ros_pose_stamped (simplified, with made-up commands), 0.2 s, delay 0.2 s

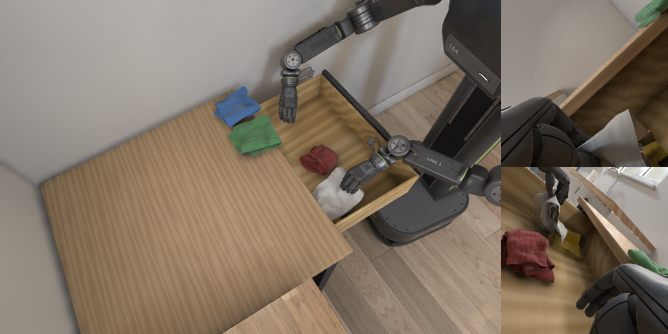R 512 -272 760, 12 21 -97, 46 86 24, 29, tips 13 19 105, 18 60 106, 3 60 105, -10 61 102, -23 62 92. L 485 61 770, 53 6 -85, -84 -11 -53, 0, tips 13 -31 106, 17 -43 106, 3 -42 107, -11 -39 102, -23 -40 92. Base. Camera 873 429 1802, -11 -48 -87, -92 38 -9
right_pose: {position: {x: 0.5125, y: -0.2722, z: 0.7602}, orientation: {x: 0.241, y: 0.963, z: 0.119, w: 0.030}}
right_gripper: {position: 0.0292}
right_thumb: {thumb_x: 0.0128, thumb_y: 0.0186, thumb_z: 0.1049}
right_index: {index_x: 0.0176, index_y: 0.0603, index_z: 0.1057}
right_middle: {middle_x: 0.0032, middle_y: 0.0604, middle_z: 0.1052}
right_ring: {ring_x: -0.0104, ring_y: 0.0609, ring_z: 0.1021}
right_little: {little_x: -0.0234, little_y: 0.0622, little_z: 0.0921}
left_pose: {position: {x: 0.4853, y: 0.0607, z: 0.7696}, orientation: {x: -0.721, y: 0.636, z: -0.183, w: 0.206}}
left_gripper: {position: 0.0000}
left_thumb: {thumb_x: 0.0126, thumb_y: -0.0311, thumb_z: 0.1058}
left_index: {index_x: 0.0170, index_y: -0.0428, index_z: 0.1056}
left_middle: {middle_x: 0.0034, middle_y: -0.0421, middle_z: 0.1065}
left_ring: {ring_x: -0.0108, ring_y: -0.0388, ring_z: 0.1018}
left_little: {little_x: -0.0232, little_y: -0.0398, little_z: 0.0920}
base: {forward: 0.0000, left: 0.0000, turn_left: 0.000}

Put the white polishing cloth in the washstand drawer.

right_pose: {position: {x: 0.5126, y: -0.2721, z: 0.7602}, orientation: {x: 0.241, y: 0.963, z: 0.119, w: 0.030}}
right_gripper: {position: 0.0290}
right_thumb: {thumb_x: 0.0129, thumb_y: 0.0186, thumb_z: 0.1049}
right_index: {index_x: 0.0175, index_y: 0.0601, index_z: 0.1057}
right_little: {little_x: -0.0234, little_y: 0.0621, little_z: 0.0921}
left_pose: {position: {x: 0.4403, y: 0.0559, z: 0.7307}, orientation: {x: -0.741, y: 0.653, z: -0.103, w: 0.119}}
left_thumb: {thumb_x: 0.0148, thumb_y: -0.0578, thumb_z: 0.0949}
left_index: {index_x: 0.0163, index_y: -0.0288, index_z: 0.0999}
left_middle: {middle_x: 0.0042, middle_y: -0.0337, middle_z: 0.1024}
left_ring: {ring_x: -0.0108, ring_y: -0.0386, ring_z: 0.1018}
left_little: {little_x: -0.0231, little_y: -0.0398, little_z: 0.0920}
